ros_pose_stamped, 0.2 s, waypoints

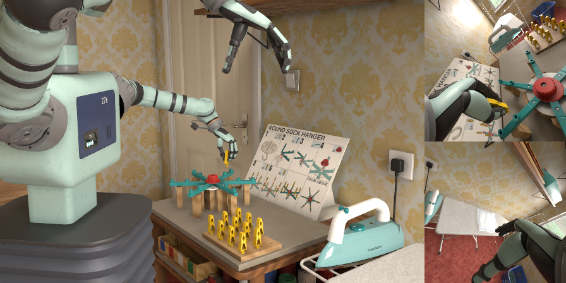R 452 -146 537, 0 0 -100, 100 0 0, 81, tips 13 -10 103, 18 89 104, 3 90 105. L 258 646 177, 0 0 -100, -95 32 0, 7, tips 13 -30 104, 17 -49 105, 4 -49 105. Base. Camera 534 -905 567, -20 96 -20, 98 20 -3
right_pose: {position: {x: 0.4523, y: -0.1462, z: 0.5375}, orientation: {x: -0.707, y: -0.708, z: 0.000, w: 0.000}}
right_gripper: {position: 0.0806}
right_thumb: {thumb_x: 0.0126, thumb_y: -0.0103, thumb_z: 0.1033}
right_index: {index_x: 0.0178, index_y: 0.0890, index_z: 0.1043}
right_middle: {middle_x: 0.0034, middle_y: 0.0896, middle_z: 0.1053}
left_pose: {position: {x: 0.2585, y: 0.6456, z: 0.1772}, orientation: {x: 0.583, y: -0.812, z: 0.003, w: 0.000}}
left_gripper: {position: 0.0068}
left_thumb: {thumb_x: 0.0127, thumb_y: -0.0299, thumb_z: 0.1040}
left_index: {index_x: 0.0171, index_y: -0.0493, index_z: 0.1053}
left_middle: {middle_x: 0.0039, middle_y: -0.0492, middle_z: 0.1052}
base: {forward: 0.0000, left: 0.0000, turn_left: 0.000}

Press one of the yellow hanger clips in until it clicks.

right_pose: {position: {x: 0.4526, y: -0.1463, z: 0.5380}, orientation: {x: -0.707, y: -0.707, z: 0.001, w: 0.001}}
left_pose: {position: {x: 0.2488, y: 0.6482, z: 0.1662}, orientation: {x: 0.593, y: -0.805, z: -0.003, w: 0.000}}
left_gripper: {position: 0.0000}
left_thumb: {thumb_x: 0.0147, thumb_y: -0.0464, thumb_z: 0.0977}
left_index: {index_x: 0.0169, index_y: -0.0393, index_z: 0.1012}
left_middle: {middle_x: 0.0040, middle_y: -0.0434, middle_z: 0.1024}
